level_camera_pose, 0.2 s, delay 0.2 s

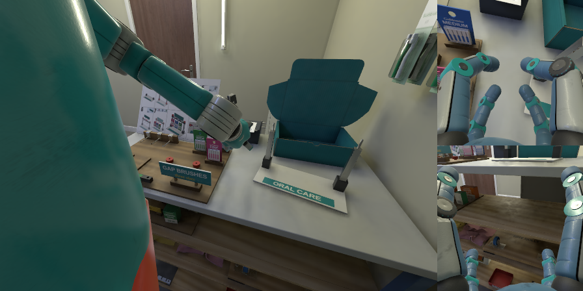R 223 412 -20, -7 -5 100, 68 73 9, 126, tips 0 -73 123, 72 0 123, 0 72 123, -72 0 123. L 68 239 454, 31 59 74, 67 -69 26, 36, tips 0 25 123, 25 0 123, 0 -25 123, -25 0 123. Base. Head 57 30. Camera 1226, 0 50 86, 100 0 0
R556603245493495600568573509126t500500500i500500500m500500500r500500500 L517560363531559574567431526036t500500500i500500500m500500500r500500500 B500500500 E500500

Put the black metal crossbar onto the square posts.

L492560365514583555552447567036i501500500m500499500r499500500 E499500
